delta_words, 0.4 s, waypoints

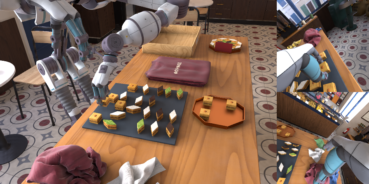R -210 246 630, 0 100 0, 79 0 -61, 119, tips 21 -14 152, 30 130 154, 6 130 155. L -186 589 867, 0 100 -2, 29 2 96, 20, tips 22 -30 154, 22 -87 155, 9 -54 87. Base. Camera 652, -2 54 84, 100 5 0

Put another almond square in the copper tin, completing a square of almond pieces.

R right 0 L right 55 up 20 near 12 ccw 9 close 14t501495499i501506499m500500495 B500500500
